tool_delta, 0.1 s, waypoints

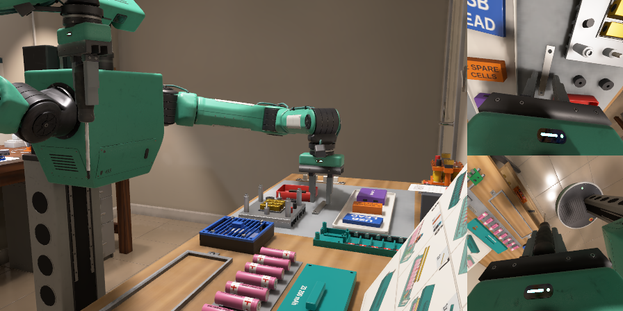R -259 4 710, -1 100 0, -71 -1 70, 29. L 233 281 1050, 0 100 0, -90 0 43, 32. Base. Camera 309, 0 15 99, 100 1 0

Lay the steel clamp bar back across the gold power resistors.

R500500499500499499471 L500500514500500500500 B500500500
